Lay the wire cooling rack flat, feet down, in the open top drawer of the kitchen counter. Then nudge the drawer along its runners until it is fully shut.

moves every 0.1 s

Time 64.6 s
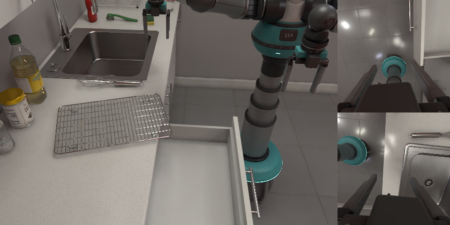C540 R488639543501600500400501507080e527578487 L604636441500600501400500507080e667591458

hold
R500500501501499500500
R499500504503497500500
R498500508507492500500
R497500514512486499500e504505494
R495498519517480498500e507506491
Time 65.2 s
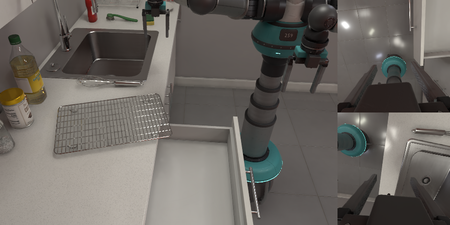C540 R488639546501599511400501495080e528580485 L604636441500600501400500507080e667591458

R492494524521475497500e508509489
R489490527526470495500e510513487
R484485528530465493500e512516485
R479478526534461489500e513519485
R473471521538459485500e514521485
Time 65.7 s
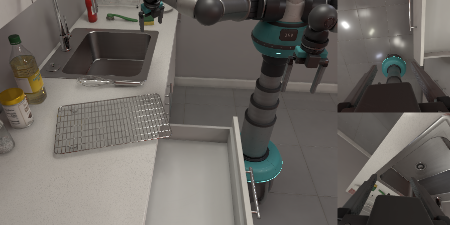C540 R480632560491582556421529445080e534587479 L604636441500600501400500507080e667591458

R466465513541457481500
R460461502544456477500
R456460489547457474500
R454462475549459473500
R453468460551461472500
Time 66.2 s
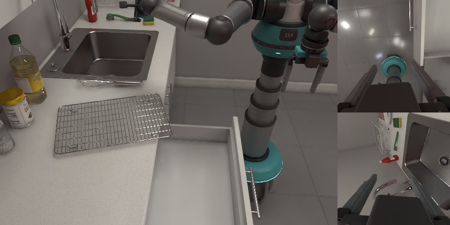C540 R458612558454530584496594465080e542601472 L604636441500600501400500507080e667591458

R454476447552464472500
R458487438552467473500
R465498432551470475500
R472508430548472478500
R479516433543475482500
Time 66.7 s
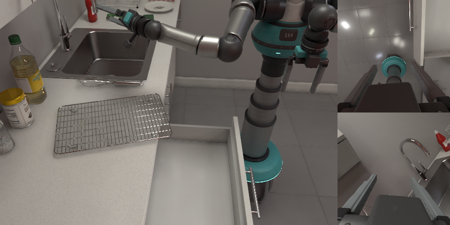C540 R437607524414493551533568565080e552615469 L604636441500600501400500507080e667591458

R486522439538478485500e512522501
R492524447533481488500e510516501
R497522457527484491500e509512501
R499519468521488494500e507509501
R500514480514492496500e504506501
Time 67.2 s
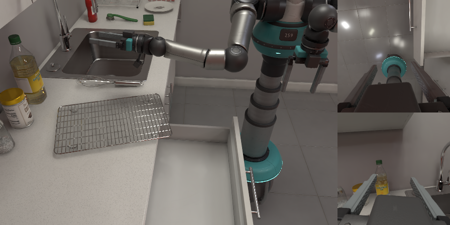C540 R433619497401493515514513598080e557624470 L604636441500600501400500507080e667591458

R500507490506496498500
hold
hold
hold
hold
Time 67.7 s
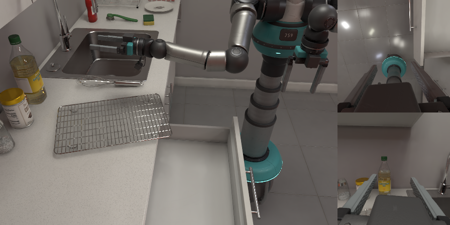C540 R433621495401494511511507599080e558625470 L604636441500600501400500507080e667591458

hold
hold
hold
R504501498503500499500 L505499499500499500500
R510502494506499499500 L512498498500497500500e512494502
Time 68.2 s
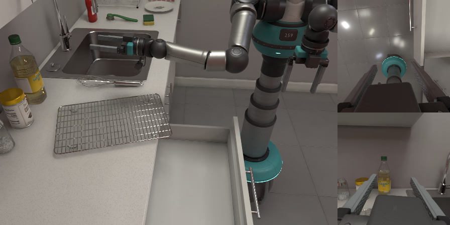C540 R433621495401495511511506599080e559625470 L605636441501600501400500507080e668591459

R518504488510498498500 L522496496500494500500e522491504
R524506485514498497496 L531495493500491500500e528488506
R528507483516498497500 L537494492500489500500e532491507
R528508482517498496494 L539494492500489500500e533496508
R528508482517498496500 L539494492500489500500
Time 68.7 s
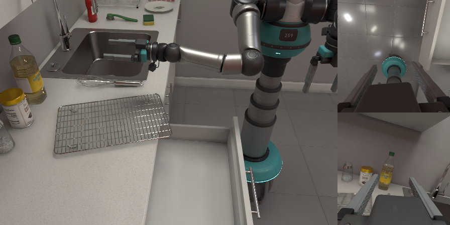C540 R446624487400498506506479598073e573626468 L622633437500600501400500490080e683586462

R528508482517498497500 L540494492500489500500
R528508482517498497500 L540493492500489500500
R526508484515498496500 L537494493500490500500
R516506490509499498500e517501503 L522497496500494500500
Re506509504 L507499499
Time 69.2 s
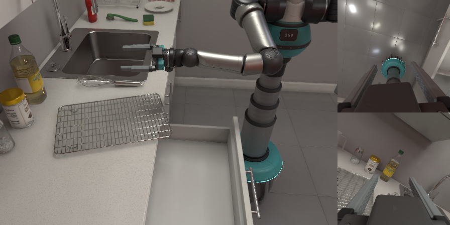C540 R460628478400502503501453588073e587626470 L641631434499600501404500473080e697587467

Re501511504
Re499512505
R501499500500499500500e499513506
R500500500e499513506
Re499514506
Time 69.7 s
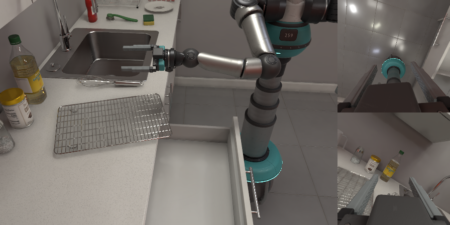C540 R460628478400502502501453588073e587633472 L641630434500600501404500473080e697587467

Re498515507
R500500500e498517509
Re497520511
Re495523513
R500501500500500499500e493525516
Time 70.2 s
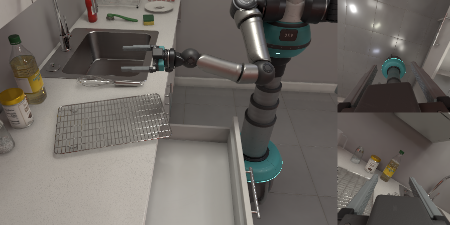C540 R460628478400502502501453588073e586643478 L640631434500600501404500473080e697587467

Re490527520
Re487529524
Re484531527
R500501499e480530530
R500501500500500500497e477528533
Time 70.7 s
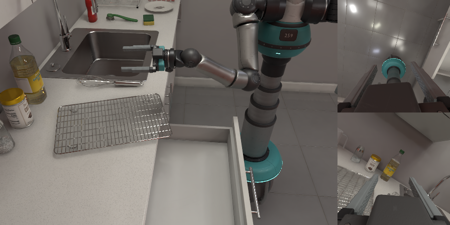C540 R460628478400503503501452588073e578659491 L640631434500600501404500473080e697587467

R507504495504499499500e484522530 L511498497500496500500
R519509488511498497495e501513519 L527496494500492500500
R528511483516497497500 L539494492500490500500
R530513482517497497500 L541494492500489500500e522493516
R528515482517498496500e517503507 L538494492500489500500e519490516
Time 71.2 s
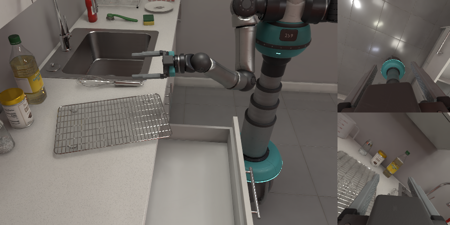C540 R470633472400507500496435576068e580665500 L655628431500600501409500459080e705586472

R527515483517498496497e508506513 L536494493500490500500
R528517482517497496500e502509517 L529495494500492500500
R528519482517497496500e501507515 L519497496500494499500
R528520483517498496500e502505512 L510499498
R528521483517498497496e502504509 L504499499500499500500
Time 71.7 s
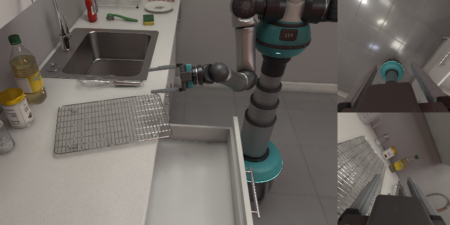C540 R486642462401514500488415551065e582669508 L668626428500600501415500448080e711585477

R528522483517498497500e501504507 L501500500
R528522483517497496500e500502505
R528522483517497496500e504500502
R528522483517498496496e502499500
R528522483516498496500e501499497
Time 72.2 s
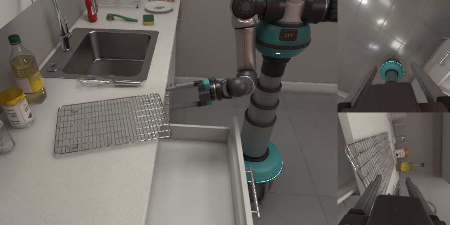C540 R502654453402520501480404521057e583670510 L668626428500600501415500447080e711585477

R526521484515498496500e502498496
R521517488513498497500e503498496
R514511492509498498500e503498497
R508506495
R503502498501500499500
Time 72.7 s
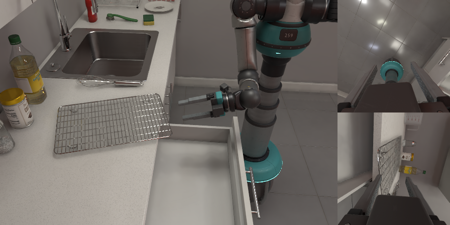C540 R512662447403524502476403501057e585669508 L668626428500600501415500447080e711585477

hold
hold
hold
hold
hold
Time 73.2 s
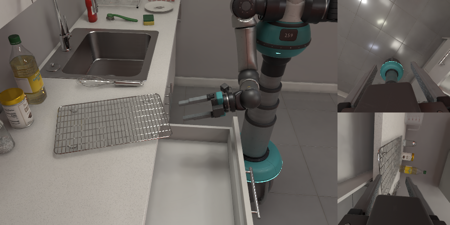C540 R512662447403525503475403500057e585669508 L668626428500600501415500447080e711585477

R499501499
hold
hold
R500500500
R499504500
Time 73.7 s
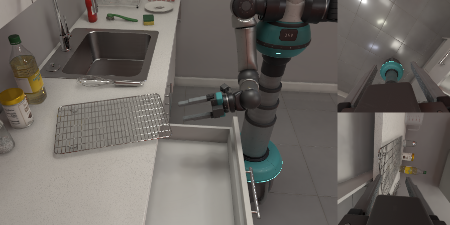C540 R511662447403525503475403501057e585668508 L668626428500600501415500447080e711585477

R498511500500500500497
R495520501
R493525500500500500496
R489525500
R486522500500500501496
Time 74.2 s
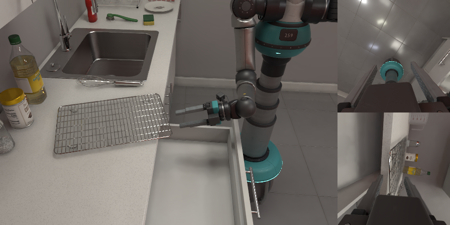C540 R508673447403524503476403501050e582670510 L668626428500600501415500447080e711585477

R482515501
R480507501500500501500
R481502500
R483501500
R487500500
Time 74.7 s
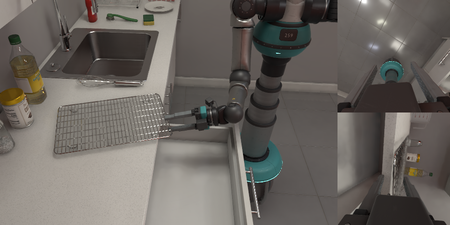C540 R498677447403523503477403501046e576670510 L668626428500600501415500447080e711585477

R490500500
R494500500
hold
hold
R500500500500500500460
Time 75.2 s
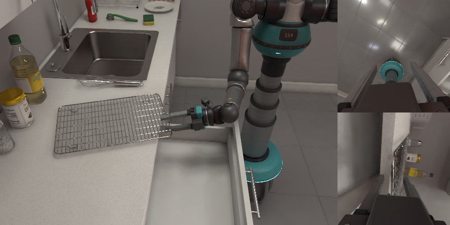C540 R495677447403523503477403501046e574670510 L668626428500600501415500447080e711585477

R500500500500500500460
R500500501500500500460
R500500501500500500466
hold
hold
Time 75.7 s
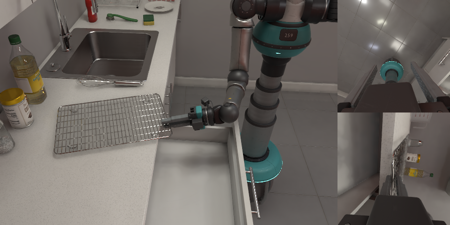C540 R495677447403522503478403500011e574670510 L668626428500600501415500447080e711585477

hold
hold
hold
hold
R500496499
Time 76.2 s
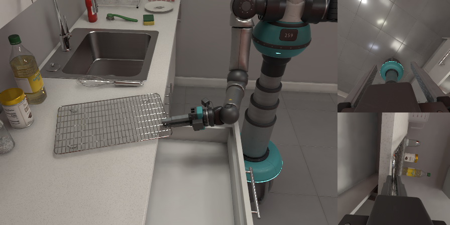C540 R495676447402519503481402500010e574670510 L668626428500600501415500447080e711585477

R499488499499500497500
R497476500499500498500
R496465500499500499500
R498457500499499500500
R504454499499498500500
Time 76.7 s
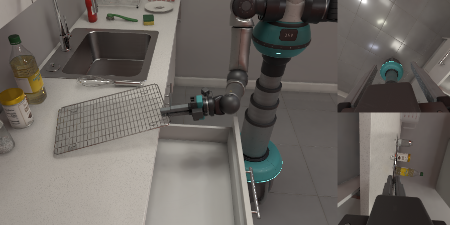C540 R494661447401517502483401499005e573669508 L668626428500600501415500447080e711585477

R516454496499494500500
R527458494499490502500
R533472492498486503500
R534486490498484503500
R533495489498484503500
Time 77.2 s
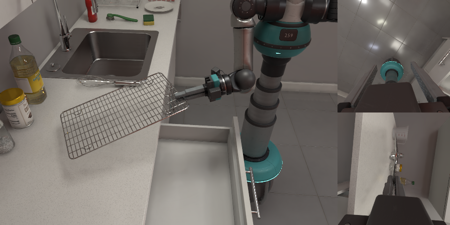C540 R508645444404518480482402498005e580670511 L668626428500600501415500447080e711585477

R532498490498484503500
R532500490498484503500
R533500490498484502500
R534500490498484501500e500505522
R534500491497484501500
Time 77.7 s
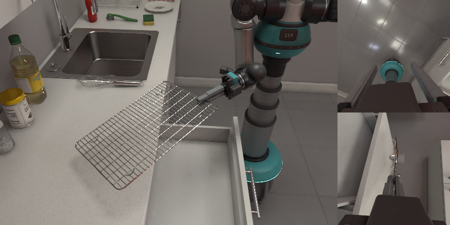C540 R527645438415517450483402495005e584673523 L668626428500600501415500447080e711585477

R534499492497485501500
R536499492497484500500
R537499492497484500500
R537499492497484500500
R536499493497485499500
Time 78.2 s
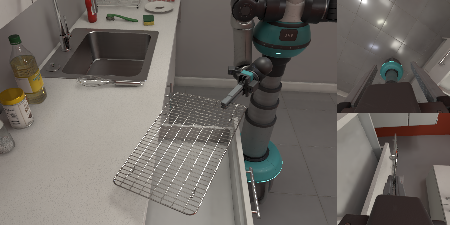C540 R547646433436517425482402493005e584675533 L668626428500600501415500447080e711585477

R533499494496486499500
R525499496497489500500
R516499497498493500500
R507498498
R502498499497500502500
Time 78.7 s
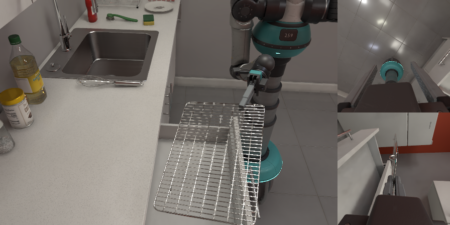C540 R559646431451518415480402491005e582675537 L668626428500600501415500447080e711585477

hold
hold
R499498501498500501500
hold
R499502501
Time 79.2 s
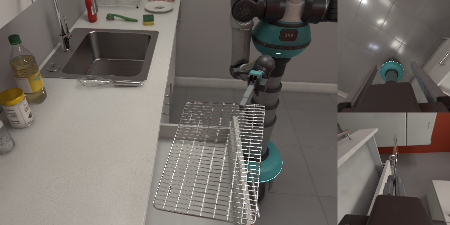C540 R559646431451516414481402492005e582675537 L668626428500600501415500447080e711585477

R498509501498499501500
R496520502498498499500
R494531504499497497500
R492538505500497497500
R488538506500498498500
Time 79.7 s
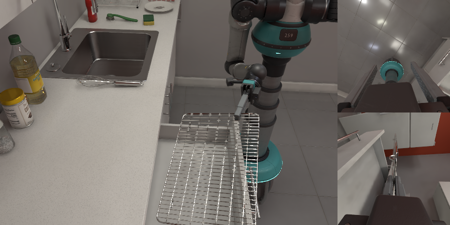C540 R556659432456518412477403491005e576675547 L668626428500600501415500447080e711585477

R484535505500498499500
R481530504499499499500
R478526504499500500500
R478523503499500501500
R478520502
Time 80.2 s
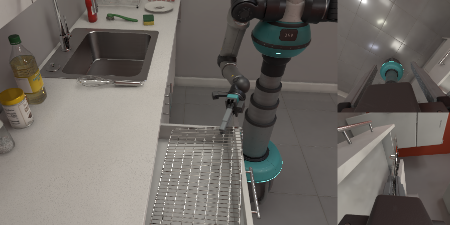C540 R546676435459520411475404489005e568673555 L668626428500600501415500447080e711585477

R478516500498500501500
R478513499
R479510498499500502500
R480509497
R481508497
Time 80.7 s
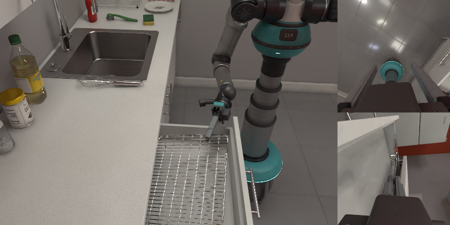C540 R534684434460520411476404489005e562672555 L668626428500600501415500447080e711585477

R486508498499500501500
R493508499500500500500
R500507499504500499500
R503507499508499499500
R503512500513497499500
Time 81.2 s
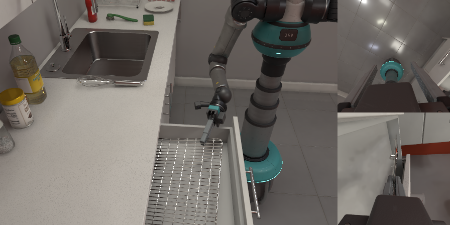C540 R531688432460524412477404484005e557671553 L668626428500600501415500447080e711585477

R504517501517497499500
R504518501518497498500
R503519501518497498500
R502519501517497499500
R502519501516498499500
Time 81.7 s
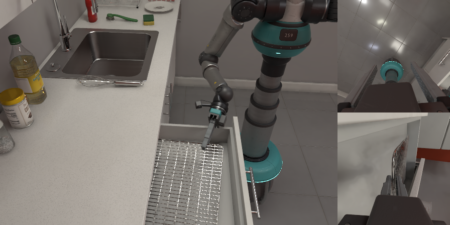C540 R533695433462544419483410460011e546669548 L668626428500600501415500447080e711585477

R501518501516499496517
R500514500513500494500
R499510498509500494523
R500508498507500494500
R499509498507500495515
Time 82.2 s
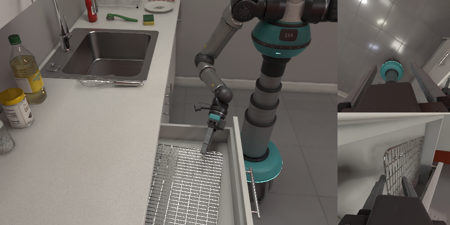C540 R533703433465561429477421444039e541667542 L668626428500600501415500447080e711585477

R499509497506500496500
R499508497505500496508
R499508498504500496500
R499507499504500497504
R500505501503500498500
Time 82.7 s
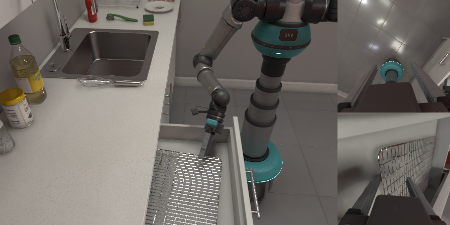C540 R532708432470570435472428436060e539666537 L668626428500600501415500447080e711585477

R502502502502500498500
R503501505502500498500
R502500504502500499500
hold
hold
